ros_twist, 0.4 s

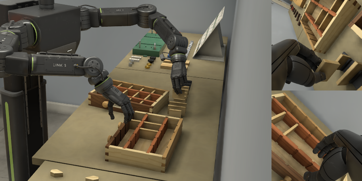R 562 -221 124, 1 1 -100, 96 29 1, 39, tips 13 14 104, 18 65 106, 3 65 105, -10 65 103, -23 67 91. L 625 139 118, 29 7 -95, -23 97 0, 3, tips 13 -31 105, 20 -47 105, 6 -46 106, -9 -34 48, -18 -34 44. Base. Camera 1194 -1267 720, -45 81 -38, 87 50 4

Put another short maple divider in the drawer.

right_twist: {linear: {x: 0.000, y: -0.001, z: 0.000}, angular: {x: 0.00, y: 0.00, z: 0.00}}
right_gripper: {position: 0.039}
right_thumb: {thumb_x: 0.000, thumb_y: 0.000, thumb_z: 0.000}
right_index: {index_x: 0.000, index_y: 0.000, index_z: 0.000}
right_middle: {middle_x: 0.000, middle_y: 0.000, middle_z: 0.000}
right_ring: {ring_x: 0.000, ring_y: 0.000, ring_z: 0.000}
right_little: {little_x: 0.000, little_y: 0.000, little_z: 0.000}
left_twist: {linear: {x: 0.069, y: -0.229, z: 0.000}, angular: {x: -0.01, y: 0.02, z: -0.05}}
left_gripper: {position: 0.000}
left_thumb: {thumb_x: 0.000, thumb_y: 0.000, thumb_z: 0.000}
left_index: {index_x: 0.000, index_y: 0.000, index_z: 0.000}
left_middle: {middle_x: 0.000, middle_y: 0.000, middle_z: 0.000}
left_ring: {ring_x: 0.000, ring_y: 0.000, ring_z: 0.000}
left_little: {little_x: 0.000, little_y: 0.000, little_z: 0.000}
cmd_vel: {linear: {x: 0.000, y: 0.000}, angular: {z: 0.000}}
